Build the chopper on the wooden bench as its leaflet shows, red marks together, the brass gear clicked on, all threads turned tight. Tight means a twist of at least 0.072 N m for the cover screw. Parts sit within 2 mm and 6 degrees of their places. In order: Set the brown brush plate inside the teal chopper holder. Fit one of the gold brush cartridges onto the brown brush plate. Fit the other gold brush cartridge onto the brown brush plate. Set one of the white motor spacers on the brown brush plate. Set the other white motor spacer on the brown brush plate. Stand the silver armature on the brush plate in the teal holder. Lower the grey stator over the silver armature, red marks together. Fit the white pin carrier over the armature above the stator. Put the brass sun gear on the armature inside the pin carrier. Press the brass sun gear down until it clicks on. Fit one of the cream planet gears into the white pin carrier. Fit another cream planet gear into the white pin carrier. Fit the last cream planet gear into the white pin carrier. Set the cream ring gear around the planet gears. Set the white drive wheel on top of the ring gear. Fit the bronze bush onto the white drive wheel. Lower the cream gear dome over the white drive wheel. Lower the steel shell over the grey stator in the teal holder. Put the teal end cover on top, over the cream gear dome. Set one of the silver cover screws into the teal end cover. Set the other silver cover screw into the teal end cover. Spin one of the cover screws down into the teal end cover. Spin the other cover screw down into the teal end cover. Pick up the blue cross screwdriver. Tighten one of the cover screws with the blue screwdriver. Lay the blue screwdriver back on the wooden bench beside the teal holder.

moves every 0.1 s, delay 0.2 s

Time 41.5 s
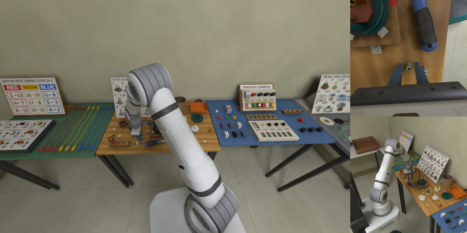C545 R441673374500600500502500400028e481544326

hold
R500500500
hold
hold
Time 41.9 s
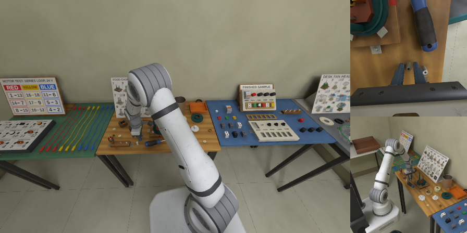C545 R441673374500600500502500400012e481544326

hold
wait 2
R501491500
R503481502
R509468506
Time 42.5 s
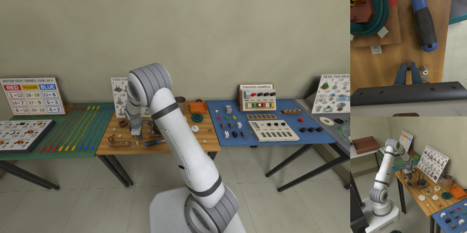C545 R441672374500600500502500400011e481543326

R515460511
R519454514
R521453516
R522453517
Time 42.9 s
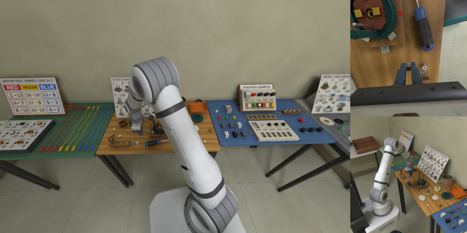C545 R446658377499600500502500400011e489536321

R524455517
R528463520
R531474523
R528492522
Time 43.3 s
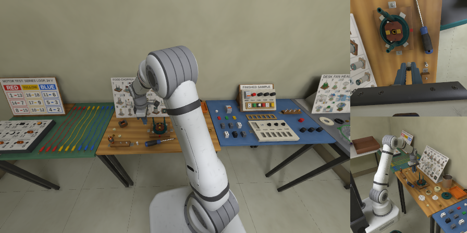C545 R456639384499600500502500400011e499530317

R522507517
R513522510
R506529504
R501527501
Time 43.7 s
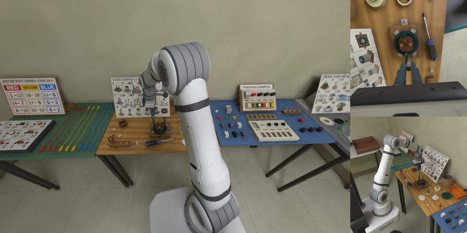C545 R466637392499600500502500400011e502531321

R500518500501501500500
R500508500
R500502500
hold
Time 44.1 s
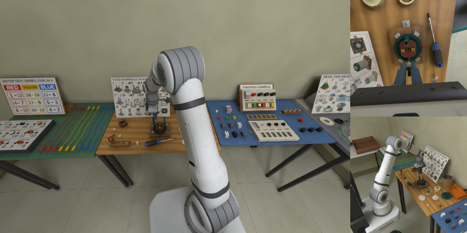C545 R467647392500600500501500400011e500533324

hold
R500500499
R500501499
hold
R500501500499500500500
R500502500
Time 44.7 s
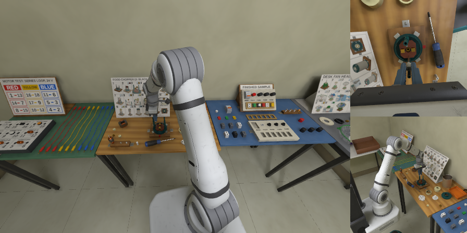C545 R467647392500600500501500400011e500534325

R500503500
R500503500
R500502500
R500503500
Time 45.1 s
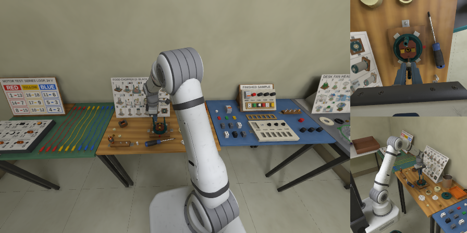C545 R467649392500600500501500400011e500534325

R500505500
R500506500
R500506500
R500505499
